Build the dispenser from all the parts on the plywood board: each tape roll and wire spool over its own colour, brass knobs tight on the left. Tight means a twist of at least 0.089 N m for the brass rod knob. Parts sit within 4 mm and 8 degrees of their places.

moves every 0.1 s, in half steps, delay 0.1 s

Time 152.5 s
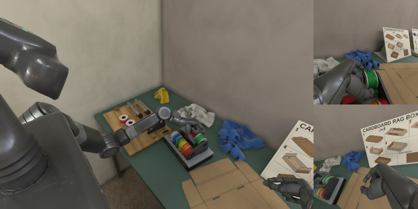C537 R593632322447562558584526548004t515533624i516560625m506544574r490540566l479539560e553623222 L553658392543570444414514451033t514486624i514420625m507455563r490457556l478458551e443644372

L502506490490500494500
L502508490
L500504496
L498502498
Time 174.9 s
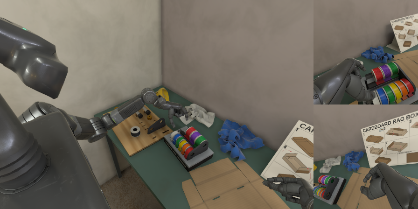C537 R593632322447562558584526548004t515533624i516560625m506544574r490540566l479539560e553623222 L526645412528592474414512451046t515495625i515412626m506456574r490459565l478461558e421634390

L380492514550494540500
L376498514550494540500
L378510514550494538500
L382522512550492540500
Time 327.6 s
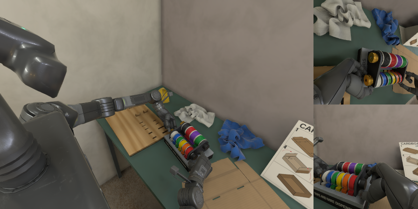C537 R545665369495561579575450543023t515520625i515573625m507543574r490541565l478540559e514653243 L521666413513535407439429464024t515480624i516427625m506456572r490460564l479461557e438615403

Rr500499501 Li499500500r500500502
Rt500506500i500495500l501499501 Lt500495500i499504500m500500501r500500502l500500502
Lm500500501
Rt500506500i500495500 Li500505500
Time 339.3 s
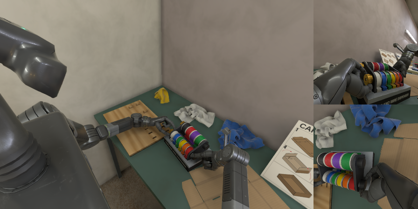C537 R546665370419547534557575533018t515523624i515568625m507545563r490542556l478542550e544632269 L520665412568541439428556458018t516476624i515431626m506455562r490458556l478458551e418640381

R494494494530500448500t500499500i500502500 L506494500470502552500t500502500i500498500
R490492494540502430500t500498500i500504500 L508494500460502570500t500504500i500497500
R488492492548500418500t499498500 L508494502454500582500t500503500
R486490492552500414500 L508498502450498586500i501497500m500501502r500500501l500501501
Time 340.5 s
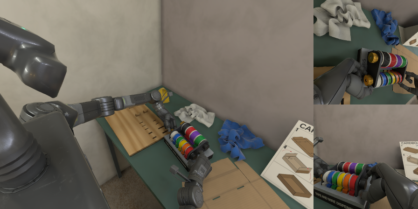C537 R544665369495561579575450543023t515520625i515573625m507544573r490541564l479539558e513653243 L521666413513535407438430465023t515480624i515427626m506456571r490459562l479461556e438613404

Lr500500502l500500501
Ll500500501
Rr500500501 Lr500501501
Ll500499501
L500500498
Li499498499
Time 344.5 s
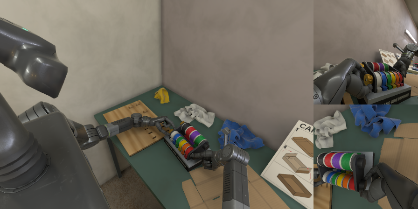C537 R546665370418546534556576532017t515524624i515566625m507545563r490543556l478542551e545631270 L520665412568541440429558459017t515475624i515433625m507455563r490458556l478458551e418641381

R498496496512500480500t500499500i500501500 L500498498488500522500t500501500
R496494494522500462500t500499500i500502500 L502498500478500540500t500502500i500499500
R494492494536500440500t500499500i500502500 L506494500466502560500t500503500i500499500
R490492492544500424500t500498500i500503500 L508494500456502576500t500504500i500498500
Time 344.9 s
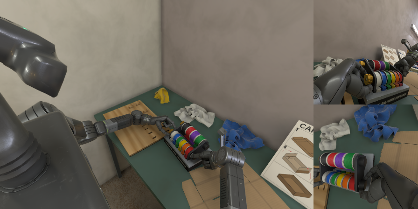C537 R546665370431559541572556541020t515522624i516569625m507545563r490543556l478542551e544635263 L520666412557547433418533453020t515477624i515430626m507455563r490458556l478458551e414635388

R488492492550500416500t500497500i500503500 L508496502452500584500t500502500i500497500
R486494492552500412500 L508498504450498588500
R486494492552500414500t500499500i500502500m500499504r500498504l500499503 L508500504450498588500
R484496490550500418500t500501500m500499506r500499503 L506500504452498584500i500499500m500501503r500501502l500501501e592438540
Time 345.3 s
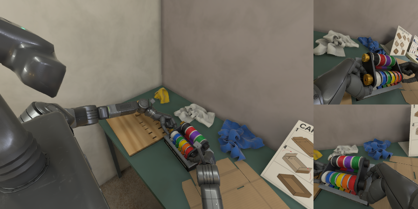C537 R545665370469571564587493549024t515519624i516572625m507545563r490543556l478541551e533645248 L520666412529547417417468453024t515480624i515427626m507455563r490458556l478458551e421620401

R486498492542500430500m499500507r500498507l501498506 L504500502460500572500m500501505r500500503l500502504
R490502492530500446500i499501500m499500506r500499504l500499503 L504498502472500554500m500502507r500501503l500501503
R494504496518500468500m500500505r500500504l500500503 L502498498484500532500m500501507r500501507l501501505
Rm500499504r500500502l500500502 L502498498494500514500
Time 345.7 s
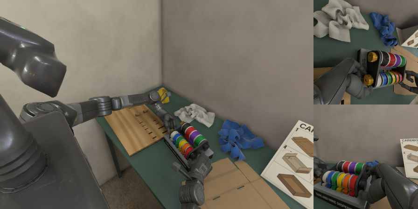C537 R544664369495562578575451544024t515520624i515573625m506544572r490541563l478540557e515653243 L521666413513536408438430464023t515480624i515427626m507457570r490459560l478460555e437613404

R500500498m500500502r500500502 Li500499500l500500503
Rm500500501r500500502 Lm500500501l500500502
Rr500500502l501500501 L500498496i500498500
Rr500499501
Rr500499501 Ll501501501
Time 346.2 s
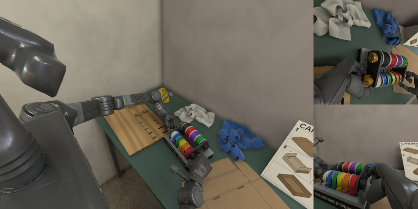C537 R544665369495561579575450543023t515520624i515573625m506543574r490541566l479540559e514653244 L521666413513536407439429464022t515480624i515428625m507457573r490459565l478460558e437612404

Rt500505500i500495500l500499501 Lt500496500i500504500m500500502r500500501
hold
Rt500505500i500495500 Lt500496500i500505500l500500501
Rt500504500i500495500 Lt500501500i500505500
Rt500501500i500498500 Li500505500
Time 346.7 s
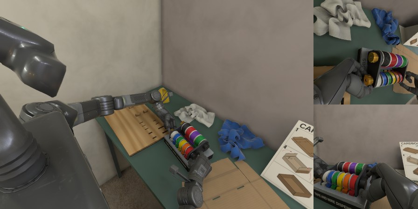C537 R544665369495561579575450543017t515525625i515569626m506543574r490540566l478539560e514653244 L521666413513536407439429465018t515478624i515433626m507457574r490459566l479461560e437612404

Rt500507498i501491498m500500499r500500498l501501499 Lt500497499i500503499
Rt501514496i502485496m500500497r500500497l501500497 Lt500490498i501508497m500500498r500500499l500500498
Rt501517495i502483495l501500497 Lt501484497i502513496m500500497r500500497
R500496498496500508500t501517495i502483495m500500497r500500497l501500497 L498496498504500490500i502514496m500500497l501500497
R504494500486500528500t501517496i503483495m500500497r500500497l501500497 L498496496516500472500m500500497r500500497l501499497
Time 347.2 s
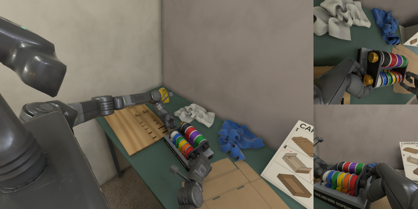C537 R544665370494562578576452544015t515526624i515568625m506544571r490540563l479539557e515653244 L521666412513536408437431464016t515476624i515434625m507457572r490459563l479461558e437613404

R510494502472500550500m500500497 L496494496528500450500t501485497i502515496m500500497r500500497
R512496504460500568500m500500497r500500497l500500498 L494494494540500432500m500500497l500500498
R512498504452500580500 L492494492546500418500t501484496i502516495m500500497r500500497l500500498
R512502504448500586500i501485496m500500497r500501497l500501498 L492494492550500412500m500500497l500500498e420564454
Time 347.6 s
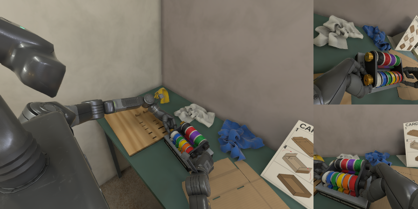C537 R545665370467570563587497549015t514525624i516566625m507544567r490540560l479539554e534644249 L520666412531548418416473453015t515475624i515434625m507457568r490459560l479460555e420620401

R512504504448498588500 L492496492548500412500m500500497r500499497l500499498
R512506504448498588500 L492498492548500414500m500500497l500499498
R510506502454500582500t503519495i502486496m500501498r499501498l500501499 L492500492544498420500
R506506500462500566500 L492502494538498434500m500499498r499499498l500499498
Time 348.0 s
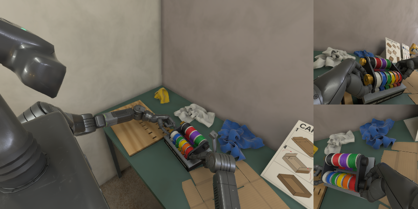C537 R546665370428557540570560540016t514524625i515566625m507544564r490541557l479540552e545634264 L520665412559547434419537454015t515475624i515434625m507457565r491459557l479459552e414635387

R504504498474500544500 L494502494526498454500
R502500498486500522500m500501499r500502499l500501499
L498498496504500492500
R500498498500500500500
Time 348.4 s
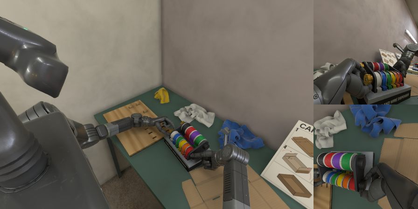C537 R546665370418545534555577531016t515524625i515566625m507545563r490543556l478542551e545631270 L520665412569541440429558459016t515475624i515433625m507456563r490458556l478458551e418640381

hold
Rt502516496i501489497 Lt501488497i502513496r500499500
Rt501506499i501496499 L498498496498502502500t500496499i501505499
R500498496502500496500t500499500i500501500 L500498496498502506500t500501500i500499500r500501500
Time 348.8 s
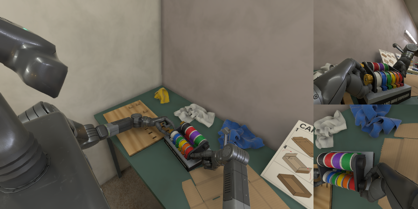C537 R546665370418546534556577532017t515524625i515566625m507545563r490543556l478542551e545631270 L520666412569540440430558459016t515475624i515432625m507456563r490457556l478458551e418641381

R498496496510500480500t500499500i500501500 L500496498490500520500t500502500r500501500
R496494496522500462500t500498500i500501500 L502496500480500538500t500502500i500499500e472466538
R494492494534500440500t500498500i500502500 L506494500466502560500t500502500i500499500
R490492492544500426500t500497500i500504500 L508496500456502576500t500503500i500498500
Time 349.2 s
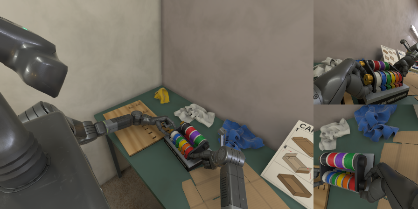C537 R546665370430559541571557540021t515521625i515568625m507545563r490543556l478542551e545634263 L520666412558547433418535454020t515477624i515430625m507456563r490458556l478459551e414635388

R488492490550500416500t500497500i500503500 L510496502452500586500t500502500i500498500
R486494490552500414500m500500501r500499501l500500501 L508498504450498588500i500497500m500500502r500500501l500501501
R488494490552500416500t500500499i500501500m500499505r500498504l500498504 L506498506452498586500
R486496492550500418500i500501500m500498507l500499503 L506502504452498584500m500501504r500501502l500500502
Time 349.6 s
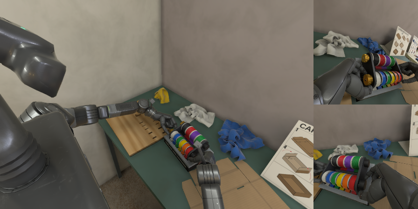C537 R545665370468571563587495550025t515519625i515571625m507545564r490542557l478541552e535644248 L520666412530547417417469453023t515479624i515427625m507456565r490458557l478459551e421619402

R488498492542500430500t500501500i500502500m500498508r500499506l501498505 L506500502460500572500m500501505r500502503l500500503
R490502494532500444500t500501500m500500506r500499505l500500503 L506500500470500558500m499500506r500501506l501501503
R496504494520502466500m500500504l500500503 L502498498482500534500m499500505l501503503
Rr500500502l500500502 L500498496492500516500l501502503
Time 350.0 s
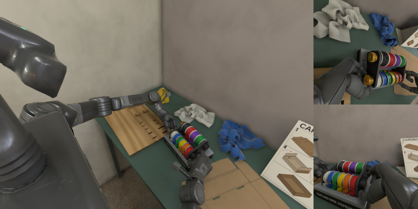C537 R544664370494562578576452544024t515520624i515573625m507544573r490540564l478540557e516652243 L521666413513536408438431464022t515479624i515427625m506456571r490460562l479461555e437613404

Rr500500502 Lm500500502r500500502
Rm500500501r500500502 Li500499500r500500502
R500500498500500500500l501500501 Ll500500501
Rt500504500i500496500l501499501 Lt501497500i500504500m500500502r500500502l500499503
R500498498
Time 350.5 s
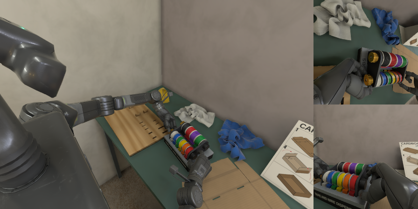C537 R544665369496561579575450543023t515520624i515573625m507543574r490540566l479540559e514653244 L520666412513535407439429465022t515479624i515428625m506457573r490460565l479462557e437613404

Rt500504500i500496500 Lt500496500m500500501
Rt500504500i500496500 Lt500502500i500504500
Ri500496500 Li500504500
Rt500501500i500499500 Li500504500
Rt500507498i501493498m500500499r500500499l500500499 Lt500495500i500504499
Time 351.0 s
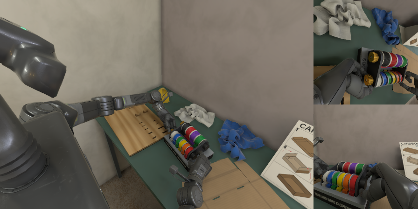C537 R544665370496561579575450543017t515524624i515570626m507543574r490540566l479539559e514653244 L521666412513535407439429465019t515479624i515433626m506457574r490460566l479461560e437613404

Rt501513497i502487497m500500497r500500497l500500497 Lt501488498i501510497m500500497r500499498l500500498
Rt501516496i502484496l501500497 Lt501485497i502513496r500500497l501500497
Rm500500497r500500497l501501497 L500496498t501486497i502513496m500500497
R502496498496500508500t501517496i502484496m500500497r500500497l501501498 L500496498504500492500t501485497i502514496m500500497r500500497l501499497
R504496500486500526500m500500497l500501498 L500496498516500474500i502515496m500500497r500500497e456506504
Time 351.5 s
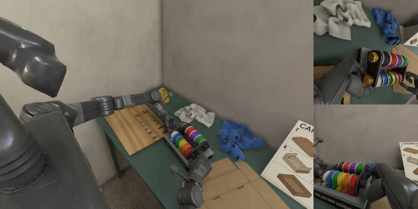C537 R544665370495561579575450543015t515526624i516568625m507543571r490540563l479539556e515653244 L521666412513535407439429465016t515476624i515434625m506457571r490460563l479461557e437613404

R508494502474500546500m500500497r500500497l500500498 L496494496528500452500m500500497l500500498
R512496504462500566500 L494492494538500432500t502484496m500500497r500500497l500500498
R512498504452500580500m500500497r500501497l500501498 L492492492544500420500t502483496i502516495m500500497l500500498
R512502504448498586500 L492494492548500414500m500500497r500499497l500499498
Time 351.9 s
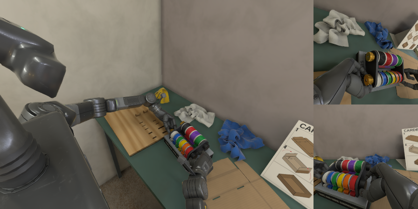C537 R545665370473569567586487549015t515525624i516567625m507543567r490540559l479540553e534644249 L520666412527546415419463454016t515476624i515434625m506457567r490460560l479460554e420619402

R514504504448498588500t503518495i501486496m500500497r500501498l500501498 L492496492550500412500t501484496m500500497l500499498
R512506504448498588500 L492498492550500412500
R510506504452500582500m500501498r499501499l500501499 L492500492546498418500t501485496m500499498r499499498l500499498
R508506502460500568500 L494502494538498432500e520562436
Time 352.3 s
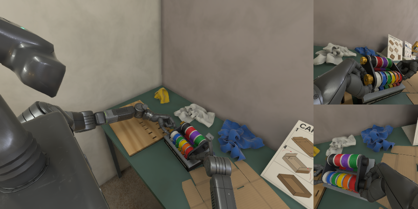C537 R546665370433560543574552542016t515524625i516566625m507544564r490541557l478541551e545634263 L520665412555548432416529453015t515475624i515433625m506457564r490459557l478459552e414635388

R504504500472500548500 L494502494526498452500
R502502498486500524500m500501499r500501499 L496500496514500476500m500499500r500498499
hold
L498498496
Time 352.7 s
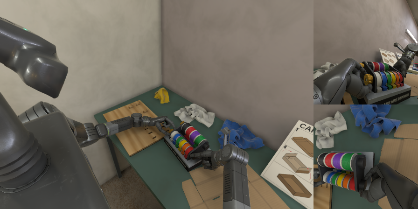C537 R546665371418545534556577532016t515524625i516566625m507545563r490542556l478542551e546631270 L520666412568541440429557459016t515475624i515433625m506455563r490457556l478458551e417640383

hold
Rt502516496i501489497r500501500 Lt500488497i502515496
R500498498500500498500t501507499i501495499 Lt500495499i501506499
R500498498502500496500t500499500i500501500r500499500 L498498496498500504500t500501500i500499500
R498496496510500482500t500499500i500501500r500499500 L500498498490500518500i500499500
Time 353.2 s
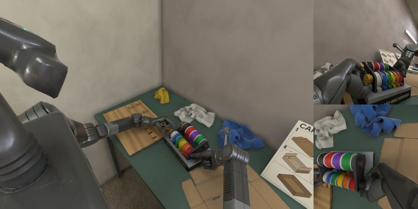C537 R546665371418546534556576532017t515524625i516567625m507545562r490543556l478542551e546631270 L520666412568541440429557459017t515475624i515432626m506455563r490457555l478458551e417640383

R496496494520500466500t500499500i500502500 L502496500480502536500t500502500i500499500
R494494492532500444500t500499500i500502500 L506494500468502556500t500503500i500499500
R492492492542500426500t500497500i500503500 L508494500458502574500t500504500i500497500
R488492492550500416500 L508496502452500584500t500502500
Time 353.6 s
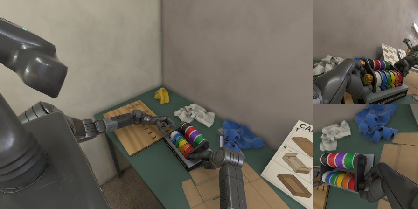C537 R546666370433561543574552542022t515521625i516569625m507545562r490542556l478542551e544636259 L520666412555548431417529453020t515478624i514430626m506455563r490457555l478458551e413631392

R486492492552500416500 L508496504452498586500i500497500m500500501r500501501l500500501
R486494492552500416500i500502500m500499505r500500503l501498502 L508500504452498586500m500501502r500501502
R486496492550500416500t500501499m500498507r500499504l501497503 L508500504454498586500m500501505l500501501e590436542
R488498492542500428500m500499508r500499507l500499504e382560462 L506500502460500574500m500500506r500502506l501503503e596450524
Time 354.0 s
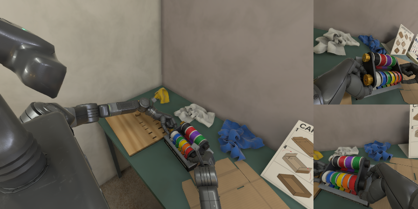C537 R545665370472570565586488549024t515519625i516572625m507544565r490542558l479541552e531646246 L521666412527546415419464454023t515479624i514427626m506455564r490458557l478458551e425617403

R488500492534500442500t500501500m500500506l500499503e384548480 L504498502468500558500m500500506r500501504l501502506
R494504494522500464500m500500505r500499504e416530492 L502500500480500536500m500501505
Ri500501500r500500502l500500502 L500498498492500516500t500501501m500501504r500500502
R502502498502502496500r500500502l500500502 Lm500500502r500500502l500500502
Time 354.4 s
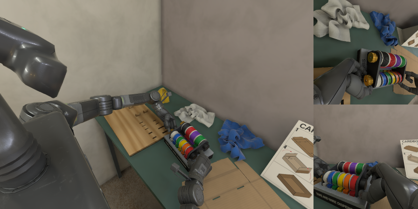C537 R544665370494561579575451544023t515520624i516572625m507544573r490540564l479539556e515653244 L521666413513536407438430464022t515479624i515427626m506456572r490459561l479461557e437612405

R502498498 Lr500500502
Rl500500502 Li500499500r500500502
Rt500504500i500497500l501500502 Lt500495500i500505500m500500501r500501503l501500501
Rt500505500i500496500 Lt500493500i500506500
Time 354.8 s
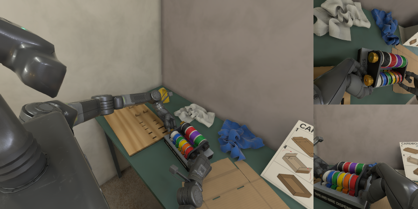C537 R544665370496561579575450543023t515520625i516573625m507543574r490540566l478539558e514653244 L521666413513536407438430465023t515480625i515428626m506456573r490459564l478461558e437612405

Rt500505500
Rt500505500i500496500 Lt500499500i500506500
Rt499500500 Lt500496499i500503499
Rt500506499i500495499 Lt501486497i501512497m500500499r500500499l500500499
Rt501515496i501487497m500500497r500500497l500500498 Lt502477493i503519493m500500497r500500497l500500497
Rt502524492i503479493 Lt503472491i504524491
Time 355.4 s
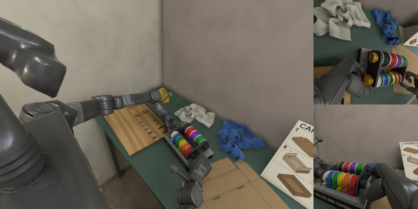C537 R544665370495561579575450543016t515525625i515569625m507543574r490540566l479539559e514653244 L521666413513536407438430465016t514476625i515434625m507456573r490460565l479461559e437612405

R500498498500500504500t502524492i503478493m500500497r500500497l501500497 L500498498502500498500m500500497r500500497
R502496498494500512500t502524492i503476492m500500497r500500497 L500496498508500486500t503474492i504523492m500500497r500500497l501499498
R504494500488500522500m500500497r500500497l501501498 L500496498516500472500m500500497l501499498
R506494500480500534500m500500497r500500497l500500498 L498494496524500458500m500500497r500500497l501499498
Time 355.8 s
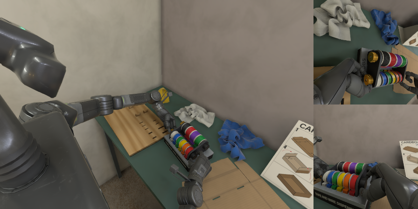C537 R544665370492563577578455544014t515527624i515568625m507544570r490540562l479539556e519652244 L521666412515538409434435463015t515475625i515434625m507456569r490460561l479460555e433613405

R508496500476500542500m500500497r500500497l500500498 L496494496530500448500m500500497r500500497l500500498
R508496502474500544500 L496494494532500444500
R508498500474500544500i504477493m500500497r500501497l500501498 L496494494532498444500m500500497r500499498l500500498
R508498500472498546500 L494494494532498444500
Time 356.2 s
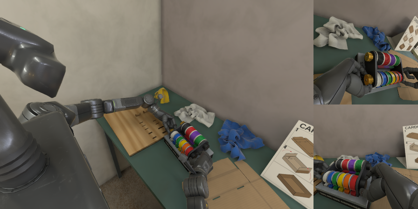C537 R544665370474570567586485549014t514527624i515568625m507544566r490540559l479539554e532646248 L520666412529548417417469453015t515475625i515434625m507456566r490460558l479460553e419619402

R510500500472498546500e556462532 L494496494532500444500e458544464
R508500502474500546500m500501498r499501499l500501499e548464536 L496496494532500444500m500499498r499499499l500499499
R508502502474500544500 L496498494532500444500
R508502502474500544500 L494498494532500444500
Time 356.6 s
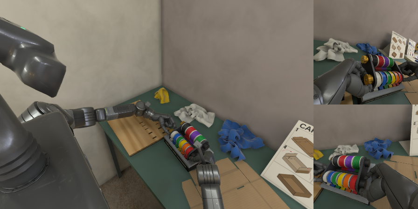C537 R545665370453569555585520549015t515526624i516567625m507544563r490541557l479541552e541639254 L520666412548550428414512450015t515475625i515434625m507456563r490459557l479459552e413629394

R506502500474500542500i503479493r500501499l500501499 L494498494530500446500t501475492r500499499
R506502500478500536500 L496498494524500456500
R504500498484500526500 L498498494518500468500
R502498498492498514500t506527492r500501500 L500496496512500482500t497477493i505526491r500499499
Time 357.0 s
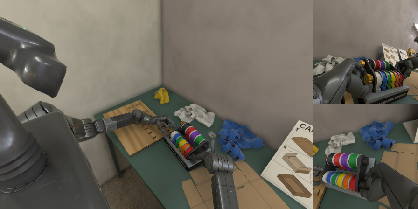C537 R545665371436562545576548543016t512525625i517565625m507545563r490542556l478542551e544635261 L520666412564544437423547456015t519473624i515433626m507455562r490458556l478459551e415638384

R500498496
Rt508528491i502482494
R498498496500500502500 L500494494500500498500t494478493i503526490
hold
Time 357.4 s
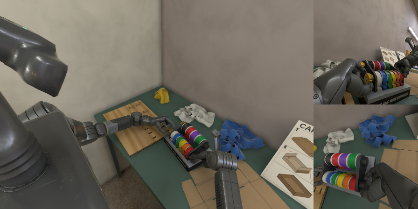C537 R545665371434561543575551543016t512524625i518565624m507545563r490543556l478542551e544635261 L520666412566543438426552457015t520473624i516432626m507455562r490457556l478459551e416638384

hold
R498498496502498498500t508526492i501484495 L500496496498500502500t495480494i504524492
R498496496506498492500t504512497i500493498 L502496498496500508500t497491498i502511497
R498496496506498490500t500499500i500500501 L502494498494500510500t501500500i500499500
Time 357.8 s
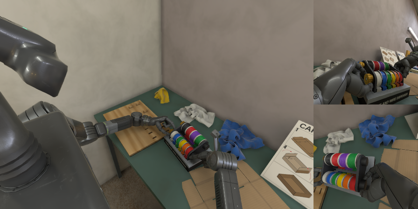C537 R545665370435562544575550543016t513524625i518565624m507545563r490543556l478542551e544635260 L520666412565543438425550457015t518473624i514432626m507455562r490457556l478459551e415638384

R498496496506500490500i500501500 L502494496494500510500t500501500
R498498496506500492500t499498500i500501500 L500496496494500508500t501501500i500498500
R498498496504500494500t499498500i500501500 L500498498496500508500t501501500i500498500
R502494492502500496500t499496500i500503500 Lt501503500i500496500
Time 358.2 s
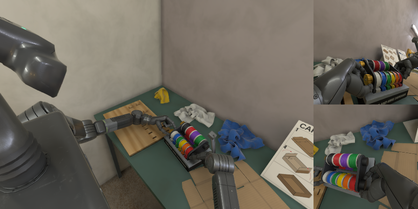C537 R545665370439564546579542545019t513522625i518568625m507545563r490543556l478542551e543636258 L520665412562545435422543455018t518476624i514430626m507455562r490457556l478459551e414636386

R506488486t501493499i499509500m500499505r500498503l500498503 L498496502t499510500i500491500m500501505r500500503l500500503
R510482480t502496499i498510500m500498507r500497504l500499503 L494480512502500502500t498515500i501488499m500501506r500501504l500501503
R512474476i498506500m500498507r500499505l501498506 L492458522508498508500t498513500i501488499m499499507r500502507l501502506e476470530
R512466474t502501500i499500500m499500506r500499503l500499504 L506430516520494522500t498508500m499500506r500501504e456438554
